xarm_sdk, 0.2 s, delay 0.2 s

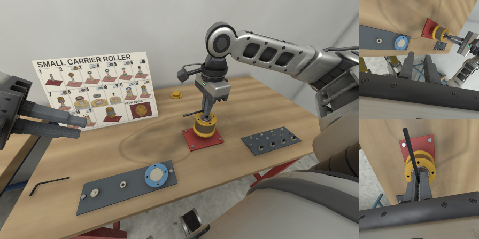R 356 -261 152, 0 0 -100, 99 -11 0, 5. L 352 78 240, 0 -71 -71, 0 -71 71, 22. Base. Camera 113 -37 421, 64 -32 -70, -45 -89 0
right.set_servo_cartesian([356.2, -261.5, 151.8, -180.0, 0.3, 83.8])
right.set_gripper_position(41)
left.set_servo_cartesian([352.2, 78.3, 239.8, 135.0, 0.0, -0.2])
left.set_gripper_position(168)
base.move(0.0, 0.0, 0.0)

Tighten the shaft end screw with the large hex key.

right.set_servo_cartesian([362.7, -264.8, 150.7, -180.4, 0.1, 32.5])
right.set_gripper_position(0)
left.set_servo_cartesian([352.5, 78.1, 239.5, 135.0, -0.1, -0.1])
